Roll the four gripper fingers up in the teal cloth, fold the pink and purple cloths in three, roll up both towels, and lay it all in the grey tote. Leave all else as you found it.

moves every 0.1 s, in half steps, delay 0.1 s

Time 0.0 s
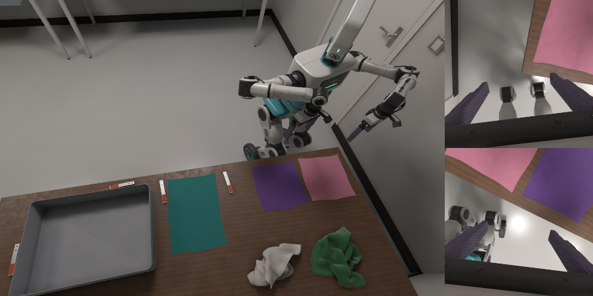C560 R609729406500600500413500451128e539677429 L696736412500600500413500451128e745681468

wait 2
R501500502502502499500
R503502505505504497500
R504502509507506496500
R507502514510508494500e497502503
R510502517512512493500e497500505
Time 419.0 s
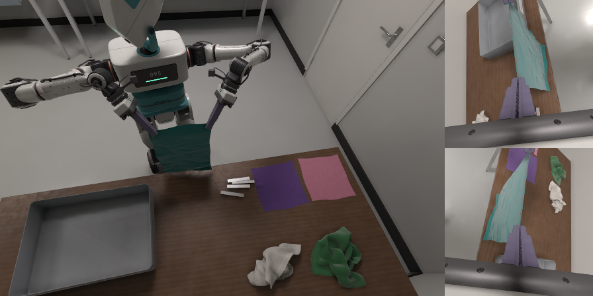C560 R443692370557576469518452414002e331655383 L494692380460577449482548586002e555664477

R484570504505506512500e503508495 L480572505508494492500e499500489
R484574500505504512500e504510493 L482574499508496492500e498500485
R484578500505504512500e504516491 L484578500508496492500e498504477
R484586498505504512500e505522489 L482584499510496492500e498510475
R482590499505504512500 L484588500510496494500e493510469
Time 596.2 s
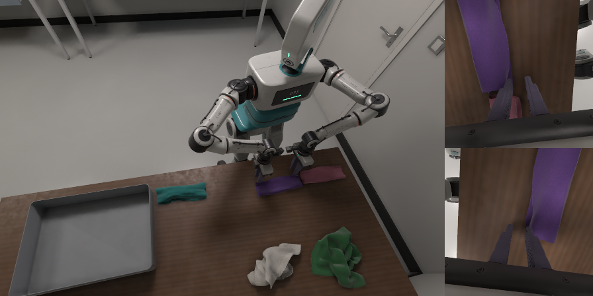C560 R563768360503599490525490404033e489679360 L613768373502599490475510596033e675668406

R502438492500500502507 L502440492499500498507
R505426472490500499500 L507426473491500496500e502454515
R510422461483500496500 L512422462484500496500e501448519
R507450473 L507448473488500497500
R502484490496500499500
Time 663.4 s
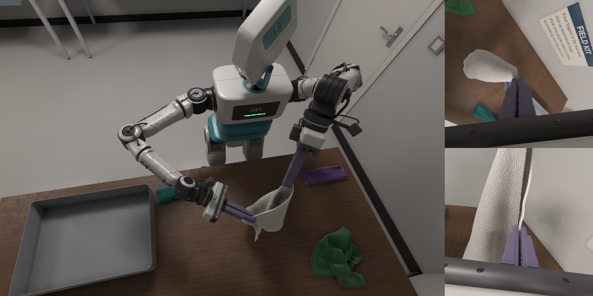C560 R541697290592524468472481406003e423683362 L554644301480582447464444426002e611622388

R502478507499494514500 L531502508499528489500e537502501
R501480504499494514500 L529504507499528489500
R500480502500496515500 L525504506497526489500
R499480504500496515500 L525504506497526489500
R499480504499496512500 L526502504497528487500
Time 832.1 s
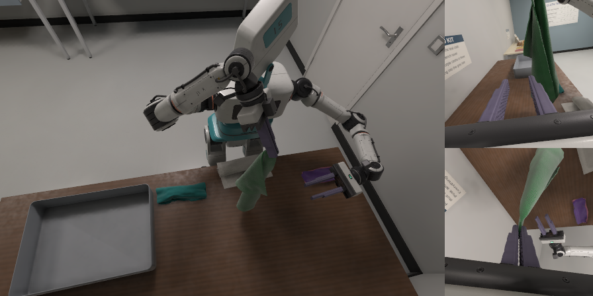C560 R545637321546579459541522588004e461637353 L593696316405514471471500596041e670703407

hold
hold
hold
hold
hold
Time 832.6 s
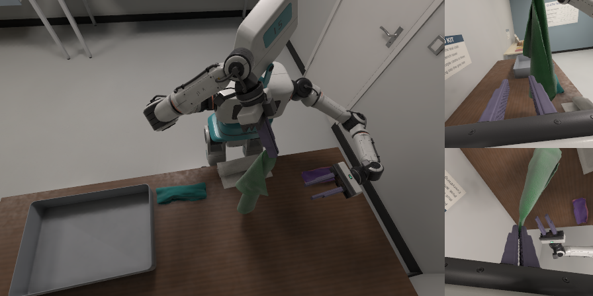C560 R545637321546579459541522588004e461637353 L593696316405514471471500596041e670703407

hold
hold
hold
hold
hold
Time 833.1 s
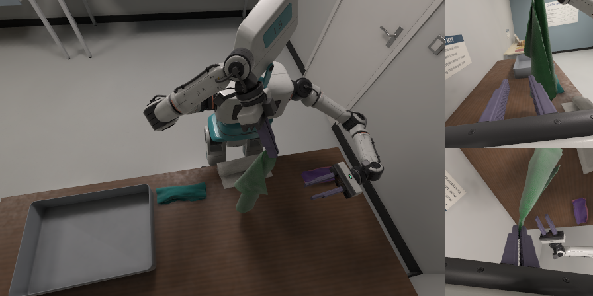C560 R545637321546579459541522588004e461637353 L593696316405514471471500596041e670703407

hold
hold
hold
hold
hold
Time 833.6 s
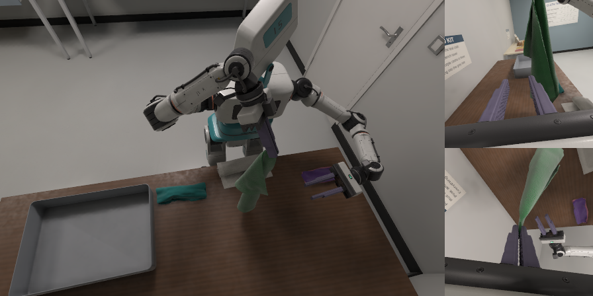C560 R545637321546579459541522588004e461637353 L593696316405514471471500596041e670703407

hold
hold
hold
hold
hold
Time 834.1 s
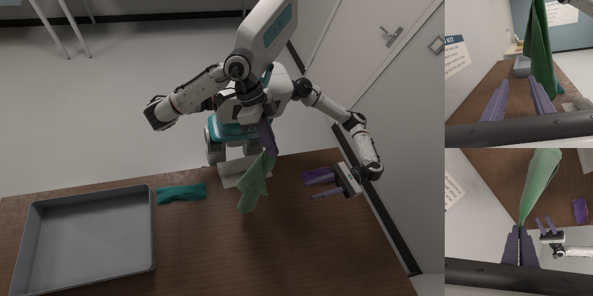C560 R545637321546579459541522588004e461637353 L593696316405514471471500596041e670703407

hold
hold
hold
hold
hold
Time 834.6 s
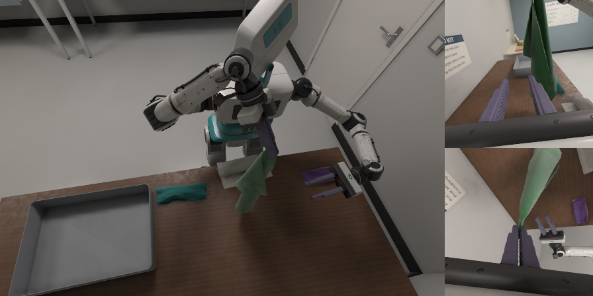C560 R545637321546579459541522588004e461637353 L593696316405514471471500596041e670703407

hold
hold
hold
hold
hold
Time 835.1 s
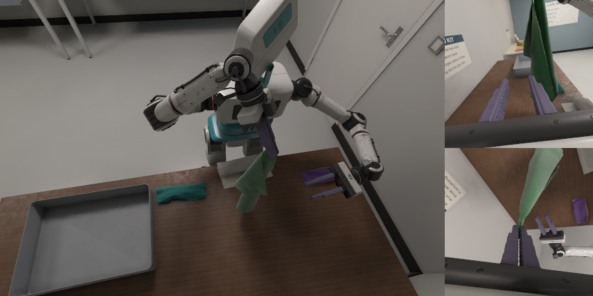C560 R545637321546579459541522588004e461637353 L593696316405514471471500596041e670703407

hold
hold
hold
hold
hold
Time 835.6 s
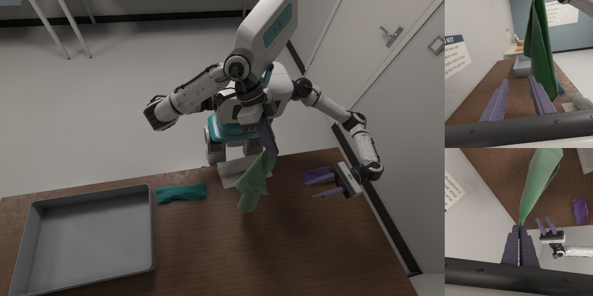C560 R545637321546579459541522588004e461637353 L593696316405514471471500596041e670703407

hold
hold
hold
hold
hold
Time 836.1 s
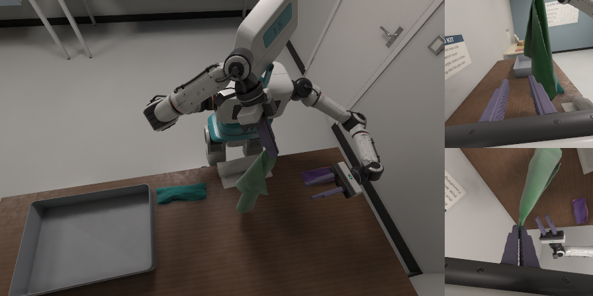C560 R545637321546579459541522588004e461637353 L593696316405514471471500596041e670703407

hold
R500500500505510495500
R500500498513520491500
R500500498513524489500
R500500500514524487500
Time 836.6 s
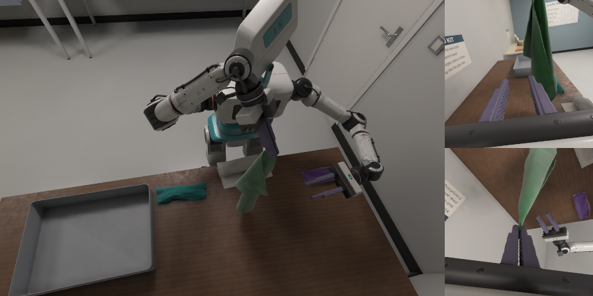C560 R545637321545579459553513584004e461636353 L593696316405514471471500596041e670703407

R498498500514524487500
R498498500514524487500e494494507
R498500500513522489500
R498500500513522489500
R499500498515522489500
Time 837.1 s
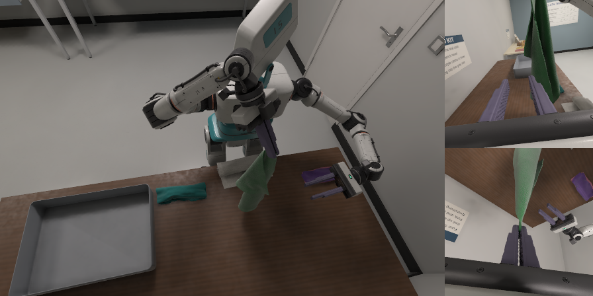C560 R545637321546579459571496571004e460636354 L593696316405514471471500596041e670703407

R499500498513522489500
R500500500513522489500
R500500500514522487500
R500500500512522486500
R498500500511522488500
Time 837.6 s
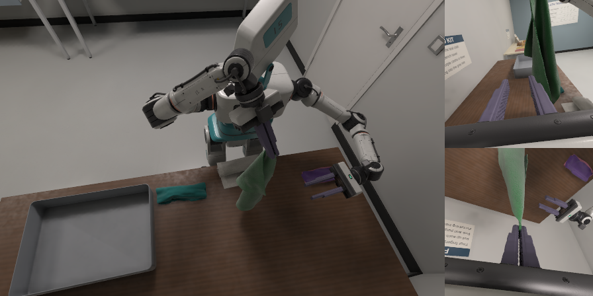C560 R545637321546579459582479553004e459636354 L593696316405514471471500596041e670703407

R498498500513522489500
R499498498513522489500
R500500498511522488500
R500500498512522486500e490498506
R498500500514522487500
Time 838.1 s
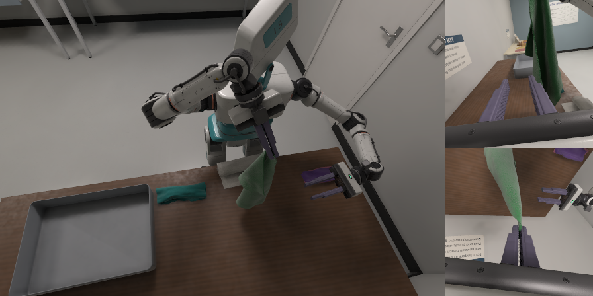C560 R545637320547578459588464531004e459635355 L593696316405514471471500596041e670703407

R498498500514522487500
R500500500514522487500
R500500500513520489500
R498500500515520489500
R498500500516522487500
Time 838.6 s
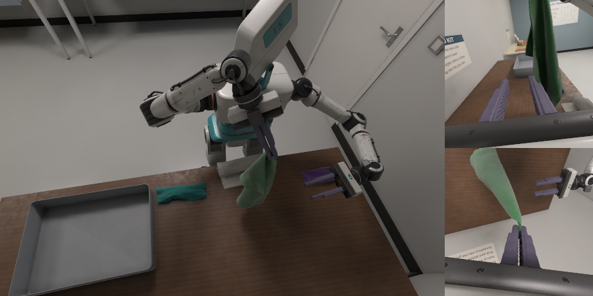C560 R544637320547578460587451507004e458635355 L593696316405514471471500596041e670703407

R500500498514522487500
R500500498513522489500
R498500500515520491500
R498500500515520491500
R498500500513520489500e496494507
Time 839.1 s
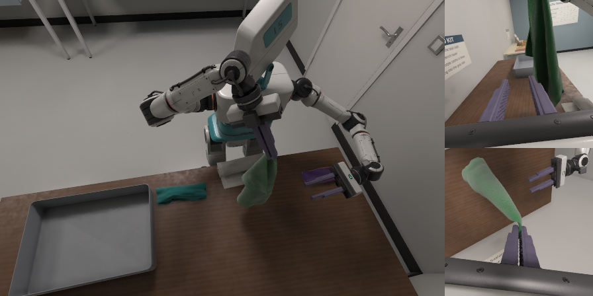C560 R544637320547579461580443482004e458635355 L593696316405514471471500596041e670703407

R500500500513520489500
R498498500513520489500
R500498500513522489500
R498500500516522487500
R498500500516520487500
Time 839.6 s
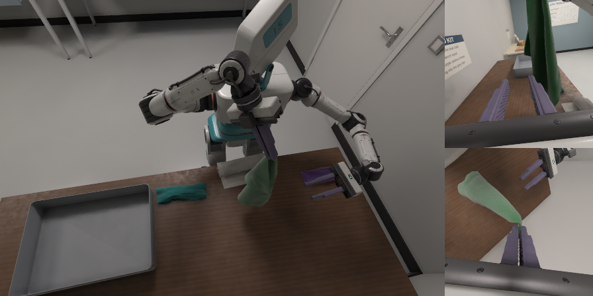C560 R544637320548579462568439460004e457634356 L593696316405514471471500596041e670703407

R499500498513520489500
R500500498513522489500
R500500500514522487500
R500500500513520489500
R498500500510512494500
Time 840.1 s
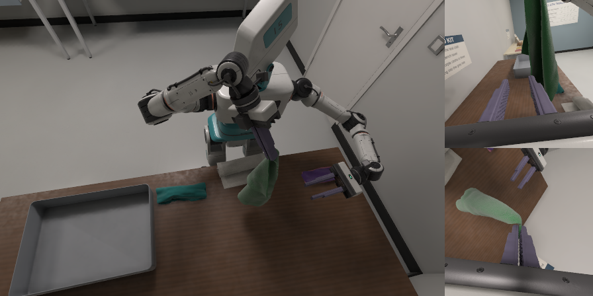C560 R543637319549578462551439440004e456635357 L593696316405514471471500596041e670703407

hold
hold
hold
hold
hold
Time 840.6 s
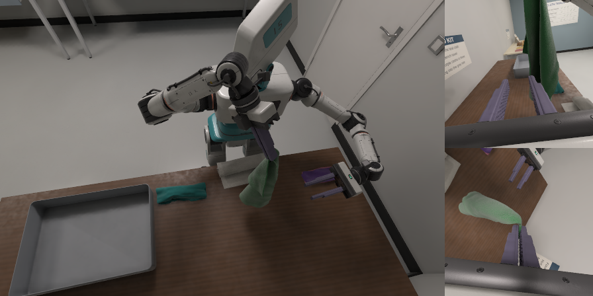C560 R543637319549579463550440438004e456635357 L593696316405514471471500596041e670703407

hold
R500500500500502498500
R500500500505510495500
R499500498513516491500
R500500500515520489500
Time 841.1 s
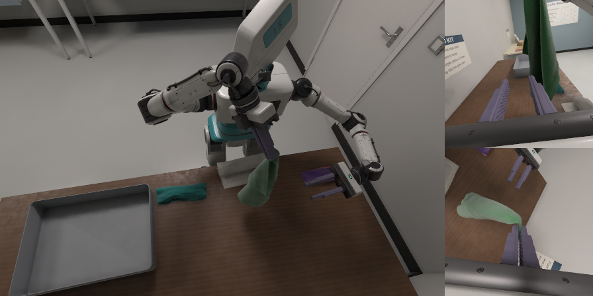C560 R543637319550579463543441432004e456635357 L593696316405514471471500596041e670703407

R498500500515520491500e497494505
R498498500515520491500
R498498500515520491500
R500502498515520491500 L500500500
R500500498515520491500
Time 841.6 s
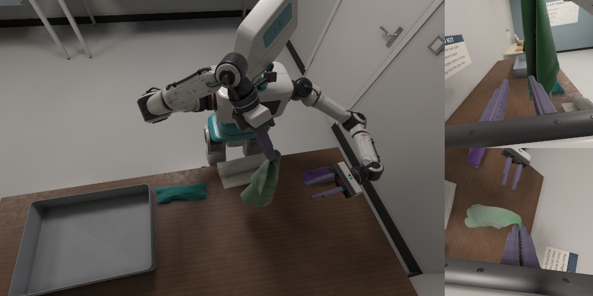C560 R543637319549579465524448418004e456634357 L593696316405514471471500596041e670703408

R500500500515520489500
R498500500515520489500
R498500500515522489500
R498500500515522489500
R500500500515520489500
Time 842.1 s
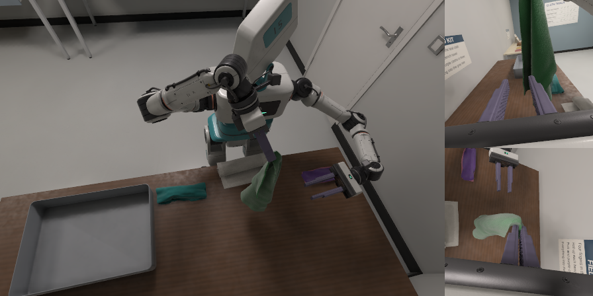C560 R543637318550580466501460408004e455634358 L593696316405514471471500596041e670703408

R500500500515520489500
R499500498515520489500e496496507
R499498498515520489500
R500498500513518489500
R500500500513518489500
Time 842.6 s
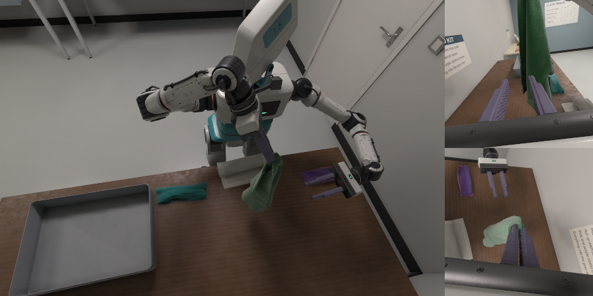C560 R543637318552579468481474405004e454633359 L593696316405514471471500596041e670703407

R499500498513520489500
R499500498515520489500
R500500500515518491500 L500500502500498500500
R500500498515518491500 L497500503
R500498500515520491500 L497500505500498500500
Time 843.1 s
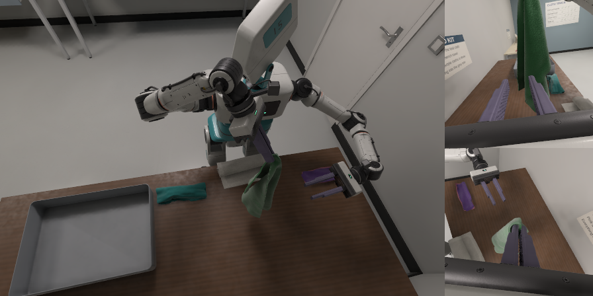C560 R543637318554578469462490408004e454634359 L592696316405514471470500595041e670703408

R498498500517520492500 L499500504500498502500
R498500500517520492500 L499500506500498502500
R500500498517520492500 L497500505500498502500
R498500500517520490500 L497500505500496502500
R498500500517518492500e495496505 L499500506
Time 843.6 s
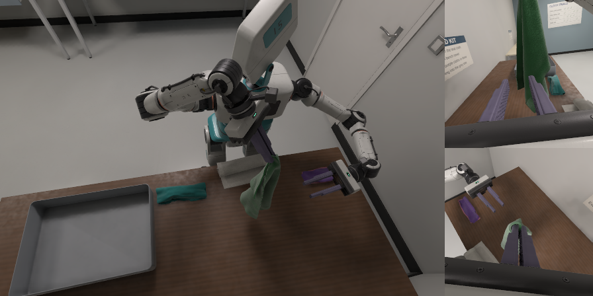C560 R542637318554579471444508417004e454633359 L592696318406512468468500595041e671703411

R498500500517518492500 L496500507500496500500
R500498500515518491500 L497500505
R500500500515518491500 L499500506500498502500
R499500498517518492500 L499498504500498502500
R499498498517518492500 L497500505500498500500
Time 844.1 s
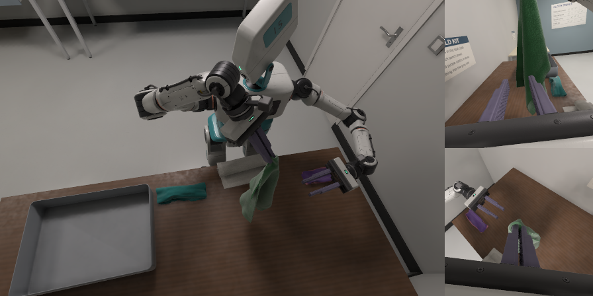C560 R542637317556579473432524430004e453633360 L591695319407511465465500594041e672703414

R500500500515518491500 L497500505500498500500e500508508
R500500500515518491500 L499500504500496502500e499512510
R500500500514518493500 L497500503e500510508
R500500500509510496500
hold
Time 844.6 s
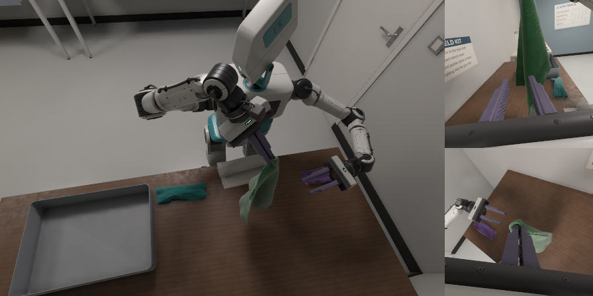C560 R542637317557578475425537445004e453633360 L590695320408511463463500593041e672705416

hold
L500500502
hold
hold
R500498498507508496500 L500500502
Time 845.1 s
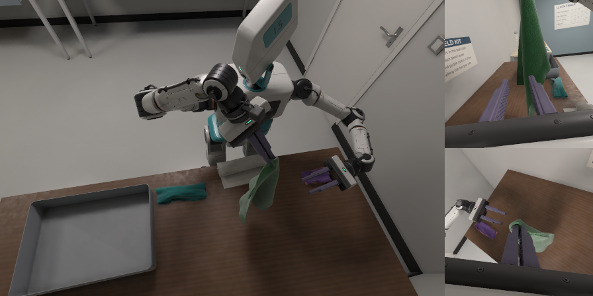C560 R542637317557578475425537445004e453633360 L590695320408511463463500593041e672705416

R499498498514516493500 L499500504500498500500
R498500500517520492500 L497500503500496502500
R500500502518520492500 L497500503
R500500500518518494500 L499500506500498500500
R500500498518518494500e501494504 L499500504498498500500
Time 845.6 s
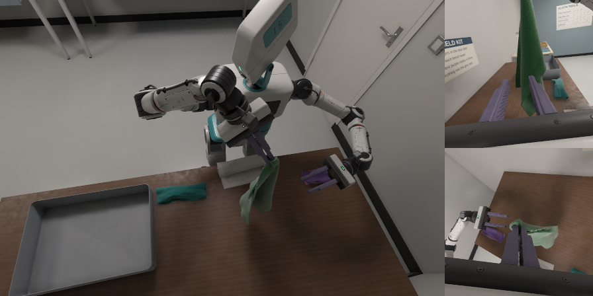C560 R542637317558578478420549465004e453633360 L590695322408510461461500592041e673704418

R498500500516518494500 L499500504498498501500
R498498500516518494500 L497498505500498502500
R499500498518518494500 L497498505
R500500498518518494500 L499500504500498500500
R500502500516518496500 L499500504500496500500
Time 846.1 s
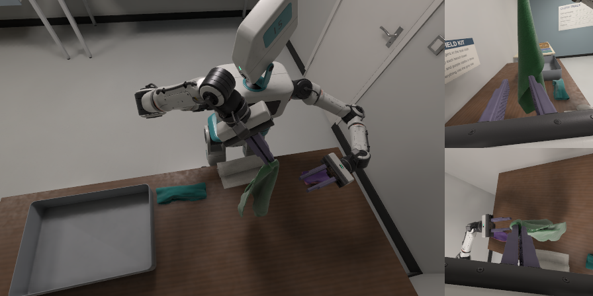C560 R541637316558579481419557488004e453632360 L589695323409509459459500591041e674704420

R498500500516518496500 L499500506500496502500
R498498500516518496500 L497500505
R498500500517516496500 L497500503500498500500
R500500500518516494500 L497500503500498500500
R500500500518518494500 L499500506500498502500e500506508
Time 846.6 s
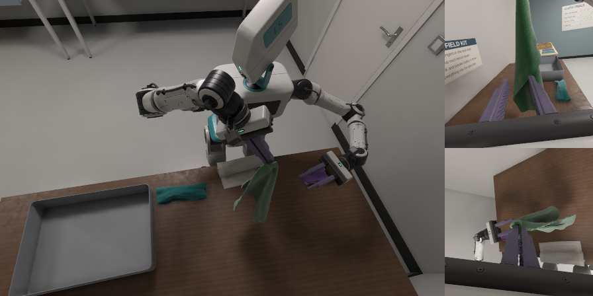C560 R541637316559579484421561511004e454632360 L589695324410508457457500590041e674703423

R499500498518518494500 L499500506500498502500e498512508
R499500498516518496500 L499500504e498512508
R498500500517518496500 L497500503500498500500
R500498500518518494500 L497500505500496500500
R500500498518518494500
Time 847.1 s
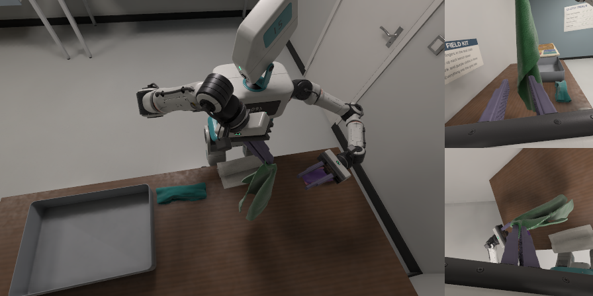C560 R541637316560579487428560534004e454631360 L588695325411508455455500589041e674705425

R499500498517518496500e500494506 L499498504500498502500
R498500500517516496500 L497498503
R500498500516516496500 L497500505500498502500
R500500500517516498500 L497500505
R498500500517516498500 L499500506498498500500
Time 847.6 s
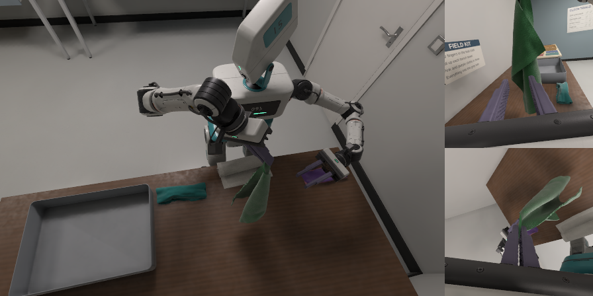C560 R541637316561579490437555555004e455631361 L587695326412506453453500588041e674705427

R500500498517516498500 L499500504500496500500
R499500498517516496500 L499500504
R498500500517518496500 L497500505500498502500e498510508
R498500500517518498500 L497500505e497514505
R500498500517516498500 L497500505500498502500e499506506
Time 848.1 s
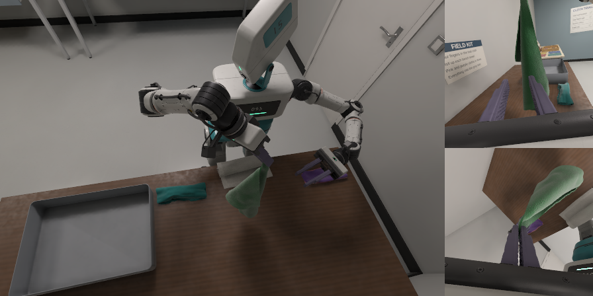C560 R540637315561579493449546573004e456630360 L587695328413505451451500587041e674705429

R500500498517516498500 L499500504
R499502498517516498500 L499500504500498500500
R498500500519516499500 L499498504498496500500
R500498500519516499500 L499500506
R500500500518518501500 L497500505500498502500
